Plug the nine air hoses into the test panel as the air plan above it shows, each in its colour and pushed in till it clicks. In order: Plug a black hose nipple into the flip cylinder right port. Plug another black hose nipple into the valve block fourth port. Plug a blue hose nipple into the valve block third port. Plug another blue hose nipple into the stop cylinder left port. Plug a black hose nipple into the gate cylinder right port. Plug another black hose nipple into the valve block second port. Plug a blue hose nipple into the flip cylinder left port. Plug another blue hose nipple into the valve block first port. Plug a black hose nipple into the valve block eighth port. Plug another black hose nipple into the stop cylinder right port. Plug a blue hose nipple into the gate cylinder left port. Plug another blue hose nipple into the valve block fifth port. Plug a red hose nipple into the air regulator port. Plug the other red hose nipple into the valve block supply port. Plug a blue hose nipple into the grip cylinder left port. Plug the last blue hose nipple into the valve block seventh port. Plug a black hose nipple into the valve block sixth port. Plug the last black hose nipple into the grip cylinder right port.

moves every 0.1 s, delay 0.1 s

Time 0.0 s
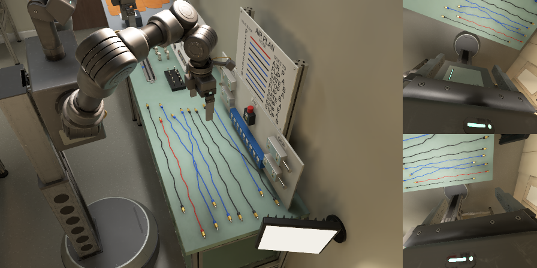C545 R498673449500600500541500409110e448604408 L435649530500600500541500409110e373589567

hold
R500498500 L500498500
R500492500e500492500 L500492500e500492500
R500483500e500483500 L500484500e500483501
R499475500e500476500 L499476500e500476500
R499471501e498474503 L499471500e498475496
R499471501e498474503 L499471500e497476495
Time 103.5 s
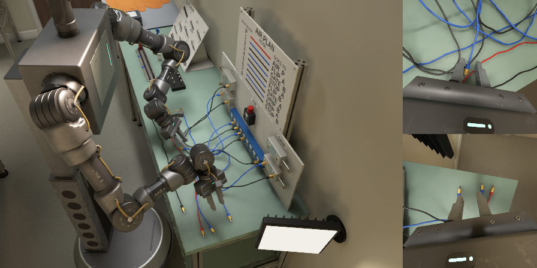C545 R514771424527591469425500434030e438738397 L480787518557580483470501405024e468713592

Le466525512
Le464525510
Le462524508
Le460523506
Le459523504
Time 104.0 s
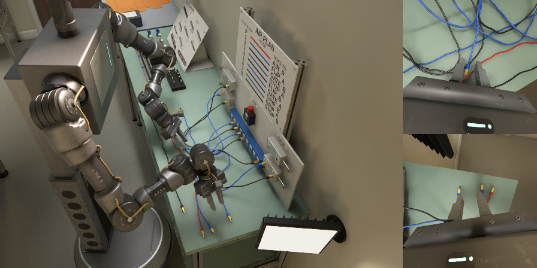C545 R514771424527591469425500434030e438738397 L480787517557580483469501405024e451725598

Le458522501
L500503500500500499497e465519498
L500507500e478511496
L500513499
L500517499500499500500
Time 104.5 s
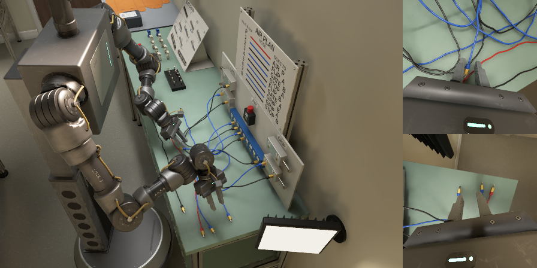C545 R514771424527591469425500434030e438738397 L480788518558580483469501405021e434734598

L499517499499500500500
L498514499498501499500
L499509499
hold
hold
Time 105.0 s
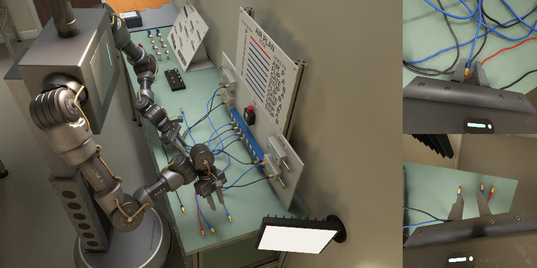C545 R514771424527591469425500434030e438738397 L480795517558579481469500405021e431735598

hold
L500500500500500500479
hold
hold
hold
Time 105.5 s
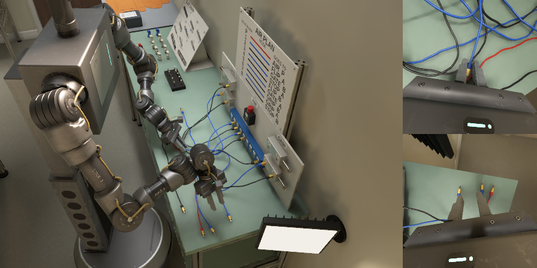C545 R514771424527591469425500434030e438738397 L480795517558579481469500405011e431735598

hold
hold
hold
L498494502500501500500
L496488505500503500500
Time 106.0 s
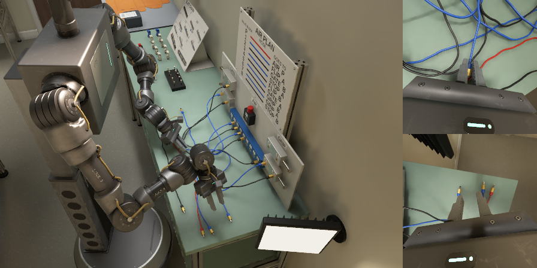C545 R514771424527591469425500434030e438738397 L480795517558579481469500405010e431735598

L492480511500507500500
L489476518500512500500
L486481529500518500500e505460553
L484491538500523500500e507447560
L481499544500526501500
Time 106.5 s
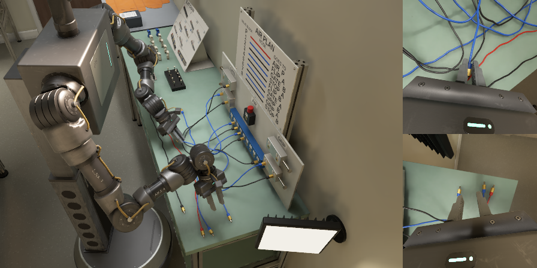C545 R514771424527591469425500434030e438738397 L476787523555579473455501411010e431727611

L480502546501527502500
L479503547501527503500
L480503546501526502500
L482506544501524502500
L485509537501521502500
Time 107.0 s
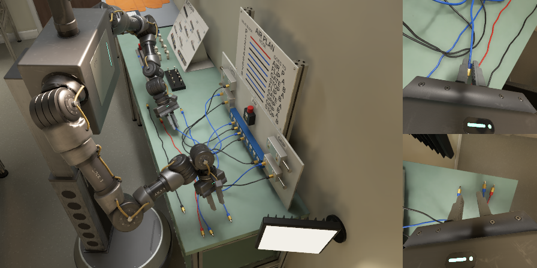C545 R514771424527591469425500434030e438737397 L467787545538580454422501437010e429701634

L490515526501516502500
L493518516501510501500
L497518508502506501500
L498515505502503500514
L499509502
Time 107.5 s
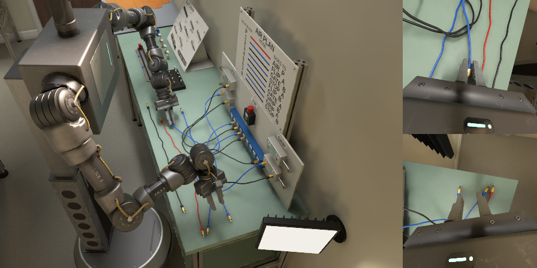C545 R514771424527591469425500434030e438737397 L462794556525581447409500458010e428695637

L499504501500500500500
hold
L501499500
L500495499
L500490499
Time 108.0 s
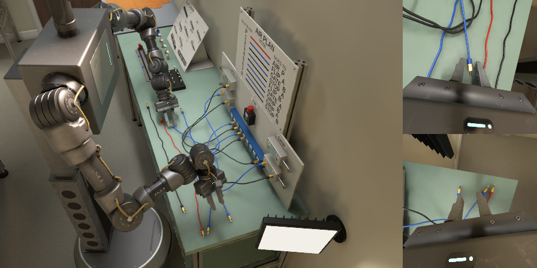C545 R514771424527591469425500434030e438737397 L462796557524582448409500459024e428696637

L500482500
L500477500e501485507
L500479500
L500485499
L500492500
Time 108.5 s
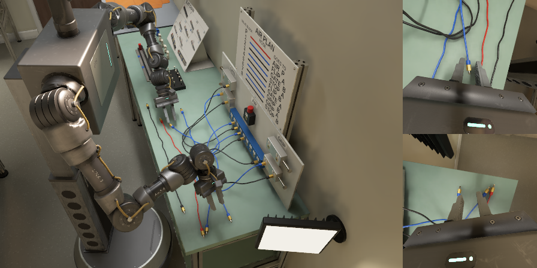C545 R514771424527591469425500434030e438738397 L462788557524582448409500459024e428691639

hold
hold
hold
hold
hold
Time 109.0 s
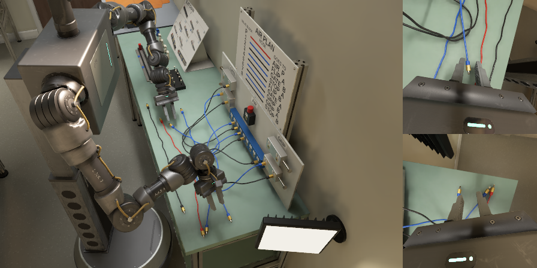C545 R514771424527591469425500434030e438738397 L462786557524582448409500459024e428690640

hold
L500501499
hold
hold
hold
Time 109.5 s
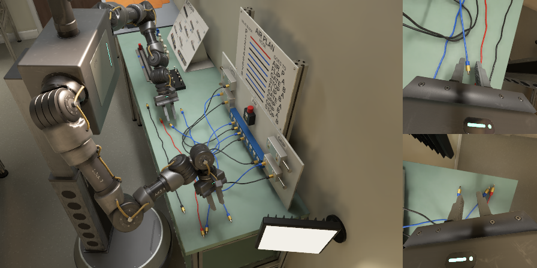C545 R514771424527591469425500434030e438738397 L462786557524582448409500459024e428690640

hold
hold
hold
Le507496499
Le512493499
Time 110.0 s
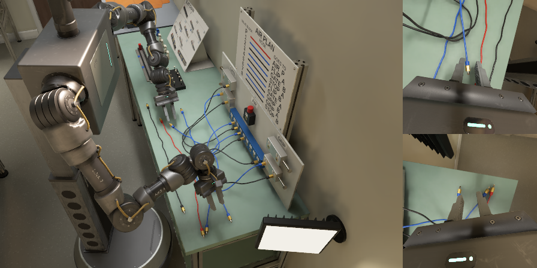C545 R514771424527591469425500434030e438738397 L462786557524582448409500459024e428690640

L500499500e514492498
R500500500 L500499500500500500506e513493498
R498499498500502500500 L501497498500498500500e511494498
R495499495500503500500 L504493496500495500500e505497499
R491498489500507500500 L509485490500489500500
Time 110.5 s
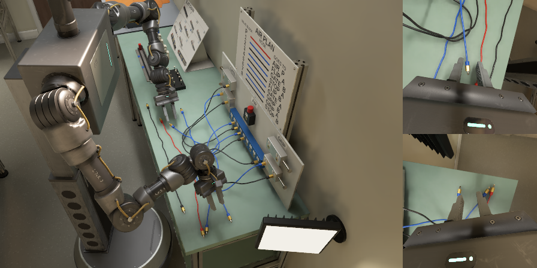C545 R514771424527591469425500434030e438738397 L462786557524582448409500458030e434687639

R485498483500511500500 L514477485500483500500
R481498477501515500500 L519471480500477500500
R478498474501516499500 L522468478500472500500
R480498475501515498500 L522472479500469501500
R483497479501513497500 L520478483500467501500
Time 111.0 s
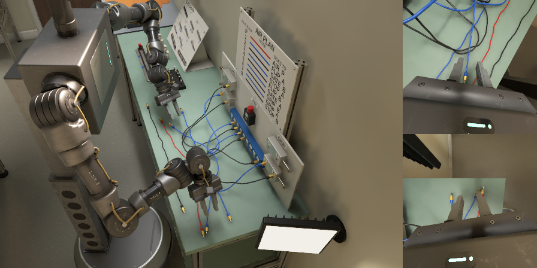C545 R507770416521591466414501449030e435737390 L470775550539582457426500433030e436688637

R486498483501511497500 L519485487500467501500e524522477
R487498485501509497500 L517490490499467501500e529521473
R491499489501506498500 L513494493499474500500e530513475
R495500493501504499500 L508497496500483500500e524505481
R497500496 L503499494500490501500e532494480
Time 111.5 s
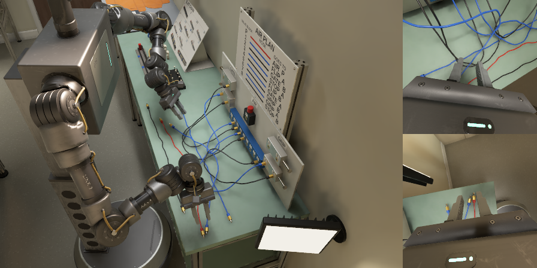C545 R500769407520591464407506465030e429735383 L478768543554582481470498405030e448697627

R498499498500501500500 L501500493499492501500e551477470
R498499498500501500500 L503500498500493500500e563464460
R499500497500502499500 L505499502501493500500e554472459
R498500496 L504499503502493500500e535488464
R497500496500502499500 L501499502501492500500e517503474
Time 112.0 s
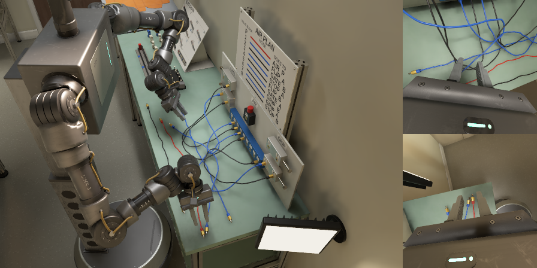C545 R499769406519591464406507468030e428735382 L480767541555582488484497401030e470687613

R496498497 L502498500501492500500
R494499495501503499500 L506498498500485501500e493527491
R492499492501505498500 L510497495500476502500e486539491
R490499488501507498500 L512496492499469503500e485542487
R490498486501508498500 L513495491499467502500e491535480
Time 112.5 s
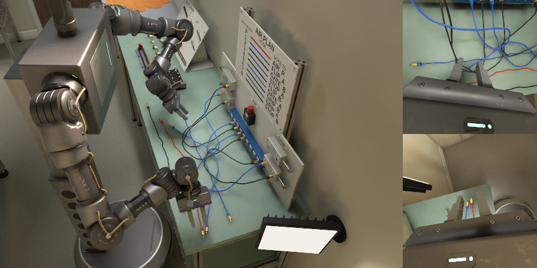C545 R497769403519591464404509472030e425735380 L482766541555584501506498400030e472696605

R490499486501508498500 L512494491498468501500e500524475
R489499488501507498500 L512495491497470500500
R489498488501507498500 L513495490493472498500
R490498488501507498500 L513495489488474496500
R490499488501508497500 L513495488486476496500
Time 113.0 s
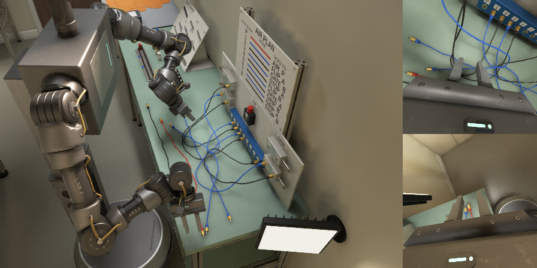C545 R492768397518591463402513485030e421733375 L488764537546586523555493417030e471708595

R489498488501508498500 L512495488485477496500
R489498488501507498500 L512495489485478496500e502503491
R491499489501506498500 L512495489486479496500
R493499491501505498500 L510496491489483497500
R495500494500504499500 L506497494492488499500
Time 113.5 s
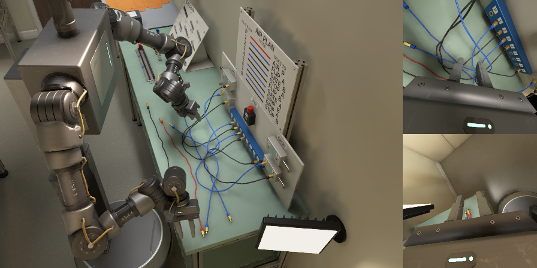C545 R487767391517591463402517497030e416732371 L494761531543588520581472448030e472710590

R497499497500502500500 L503499497496494500500
L501500499498498500500
hold
hold
hold
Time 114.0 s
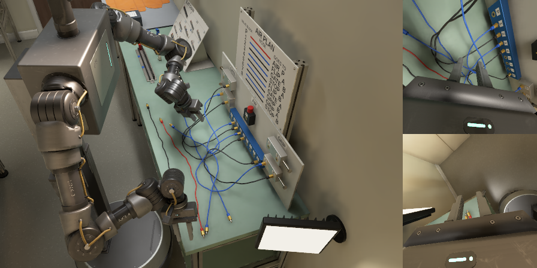C545 R486767389516591463402518501030e414731370 L496761530542589518586468460030e472711589

B500500502
B500500511
B500500526
R501500501 L500500502 B500500542
B500500555
R501499503 B500500565
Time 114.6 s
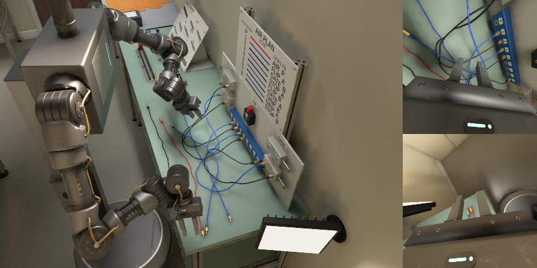C545 R492767396519591464402518494030e422731372 L493761536541589521588468465030e465711594

L499500502 B500500572
B500500575
R500500500 B500500575
B500500571
B500500564
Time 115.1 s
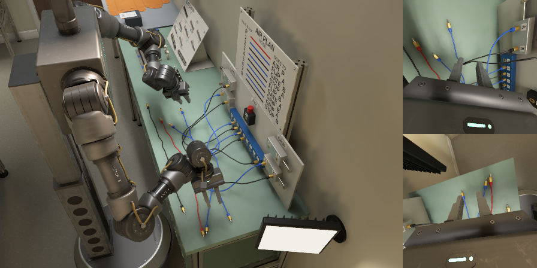C545 R513767427527591470406518470030e451732386 L478761563534589530594468488030e436711612

B500500554
L500500499 B500500541
R500500498 B500500526
L501500498 B498500509
R500500497 B489500493
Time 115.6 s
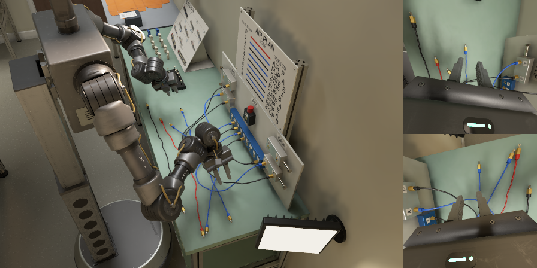C545 R522767451532591475413518454030e468732400 L463761579529589536594467505030e414711619

R499500498 L501499498 B475501479
B464501470
R494498496 B463501472
B474500481
R501500502
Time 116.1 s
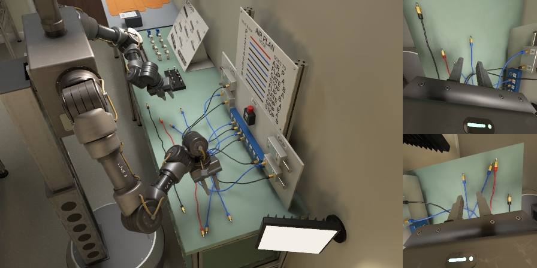C545 R507767435530591473410518460030e450731388 L458761567531589534595467499030e411711611

hold
hold
hold
hold
hold
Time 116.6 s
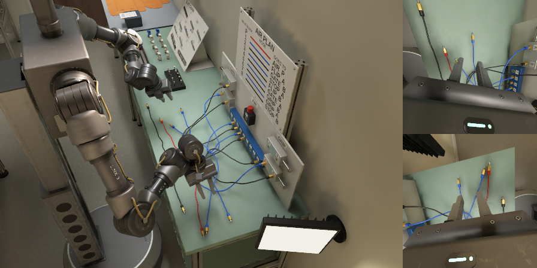C545 R506768434529591472410517461030e447732386 L458762566531589533595468498030e411711610

hold
hold
hold
hold
hold
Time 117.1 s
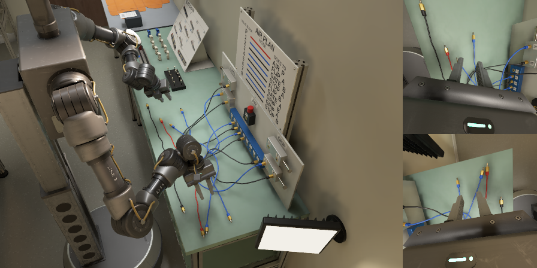C545 R505767433530591472410518461030e447731386 L457761565531589533595468497030e411711609

R498499499500500500500 L500500493500499501500e484521492
R499501500499501501500 L503505493500496503500e470539483
R500503501498501503500 L507512490498493504500e473542474
R499504501498502504500 L512516486495491503500
R499504500498502504500 L515523480493487503500
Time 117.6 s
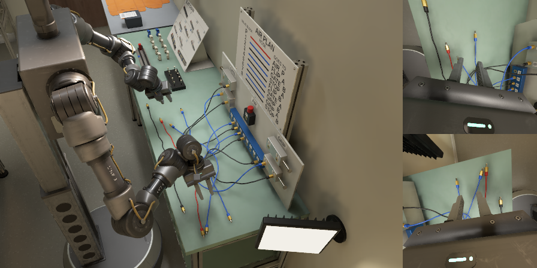C545 R504767433528591471409516461030e447732387 L458763563527590534596471502030e403722604

R499505499 L515529480492482504500
R499505499499500502500 L511536486493477506500
R498505500 L506539494495473508500e497522457
R499504501 L500539502498473509500e496519461
R499503501 L497535506499475509500
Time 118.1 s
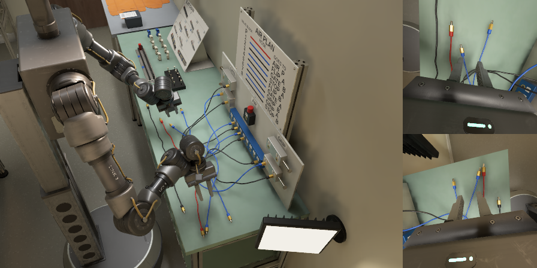C545 R504770433524592469408511462030e448733389 L464777556508595529592481535030e404733585

L496526507500481507500
R500501500 L497517505500488505500
R500501500 L498509502500494503500
hold
hold
